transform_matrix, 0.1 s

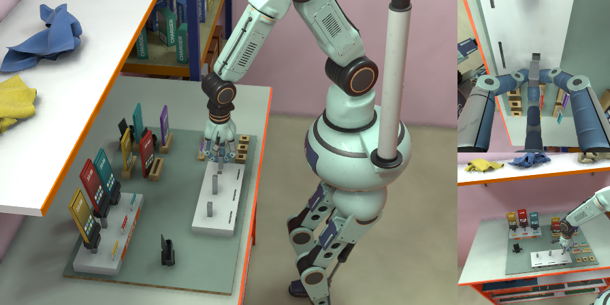R 384 109 91, -2 -6 -100, 73 -68 2, 13, tips 0 -14 146, 12 8 146, -14 8 147. Base. Camera 514 1472 1231, -9 -77 -63, -99 11 0
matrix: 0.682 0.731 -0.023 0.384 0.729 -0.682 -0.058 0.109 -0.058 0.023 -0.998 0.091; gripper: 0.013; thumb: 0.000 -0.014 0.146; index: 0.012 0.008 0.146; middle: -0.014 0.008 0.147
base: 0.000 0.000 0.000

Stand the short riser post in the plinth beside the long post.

matrix: 0.677 0.736 -0.008 0.388 0.735 -0.676 -0.052 0.114 -0.043 0.029 -0.999 0.087; gripper: 0.000; thumb: 0.000 -0.008 0.144; index: 0.006 0.000 0.142; middle: -0.014 0.007 0.146
